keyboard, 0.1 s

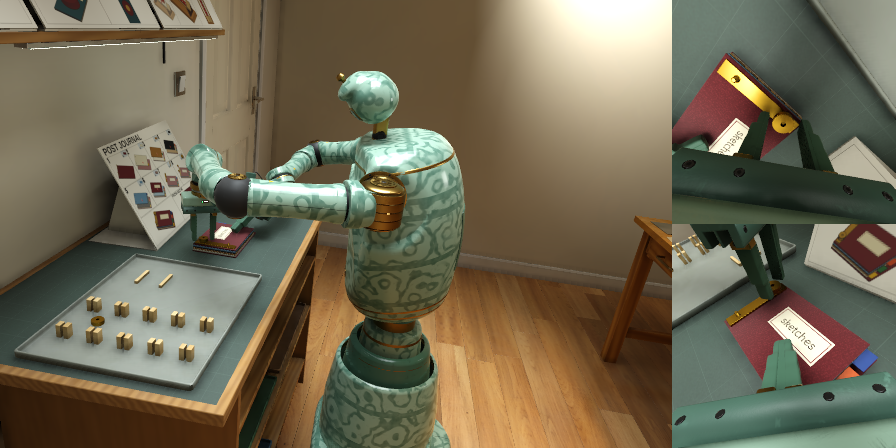R -229 594 1397, -52 56 -65, -78 0 63, 0. L -301 585 1302, 0 100 1, -92 0 -38, 37. Base. Camera 632, 4 37 93, 99 -11 0

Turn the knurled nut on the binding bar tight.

-
